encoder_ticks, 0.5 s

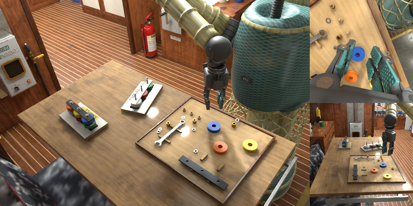R joints 135 22 69 121 -54 -70 32, 501 66 965, 1 -2 -100, -80 60 -1, 37. Torso joints 455. Camera 1128 587 1653, -43 -63 -64, -78 62 -9
3586,2296,2831,3430,1435,1249,2411,37,455

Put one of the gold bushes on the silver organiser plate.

3544,2172,2847,3410,1405,1321,2435,37,454
